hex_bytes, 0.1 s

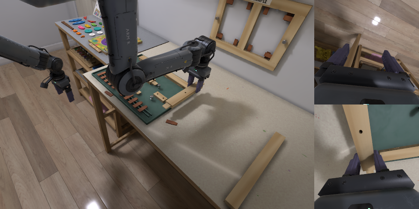R 208 528 677, 0 100 1, -68 -1 73, 39. L -480 701 767, 0 100 0, -81 0 58, 94. Base. Camera 1395, 4 69 72, 100 -6 0

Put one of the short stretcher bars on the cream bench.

8337067F88027FA92CB47800800800800800800000800800800
